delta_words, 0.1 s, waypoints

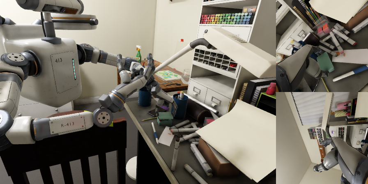R -8 105 536, -6 -76 64, 99 0 10, 85, tips 15 -3 125, 24 97 125, 7 96 125, -10 40 66, -21 39 59. L 156 431 723, 1 100 -2, -99 0 -11, 68, tips 15 -7 125, 24 -89 125, 6 -90 125, -10 -42 56, -22 -42 51. Camera 1247, 1 39 92, 100 -3 0

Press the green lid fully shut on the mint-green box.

R right 0 open 1t500500500i500500500m500500500r500500500l500500500 L right 4 down 9 away 13 tipaway 1 ccw 1 tipleft 1 close 14t502465494i499520499m499518497r501501501l501501500
